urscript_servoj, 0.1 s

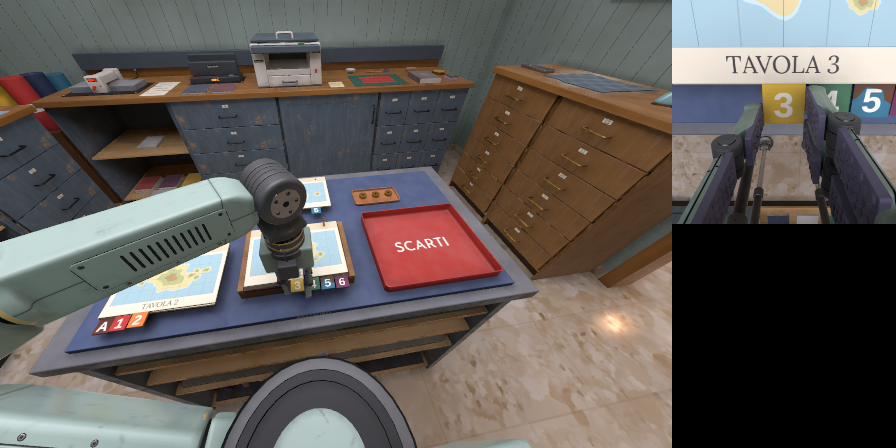R joints -85 109 68 143 61 88 -61, 490 30 923, 0 -1 -100, 0 -100 1, 29. Torso joints 618. Base. Camera 236 -13 1350, 70 -11 -71, -16 -99 0
servoj([-1.4753, 1.8939, 1.1789, 2.4892, 1.0627, 1.5346, -1.0693])
rq_move(193)
set_torso([0.618])
set_base([0.000, 0.000, 0.0000])

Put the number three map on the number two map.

servoj([-1.4747, 1.8988, 1.1716, 2.4828, 1.0537, 1.5433, -1.0663])
rq_move(212)
